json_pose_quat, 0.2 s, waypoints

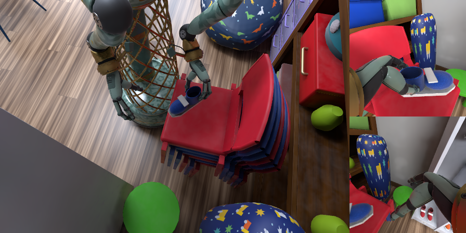R 328 -174 703, 41 42 -81, 72 -69 1, 81, tips 13 -10 103, 18 89 104, 3 90 105. L 366 23 633, 29 -47 -83, -92 -38 -10, 43, tips 13 -10 105, 18 -63 105, 4 -67 105. Camera 653 -228 1307, -34 20 -92, 52 86 0
{"right": {"position": [0.328, -0.174, 0.703], "rotation": [0.119, -0.873, -0.375, -0.288], "gripper": 0.081, "thumb": [0.013, -0.010, 0.103], "index": [0.018, 0.089, 0.104], "middle": [0.003, 0.090, 0.105]}, "left": {"position": [0.366, 0.023, 0.633], "rotation": [0.117, 0.788, -0.543, 0.266], "gripper": 0.043, "thumb": [0.013, -0.010, 0.105], "index": [0.018, -0.063, 0.105], "middle": [0.004, -0.067, 0.105]}}

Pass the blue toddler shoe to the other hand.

{"right": {"position": [0.327, -0.171, 0.701], "rotation": [0.152, -0.843, -0.439, -0.270]}, "left": {"position": [0.365, -0.006, 0.639], "rotation": [0.141, 0.743, -0.602, 0.257], "gripper": 0.028, "thumb": [0.015, -0.041, 0.097], "index": [0.017, -0.044, 0.100], "middle": [0.003, -0.055, 0.102]}}
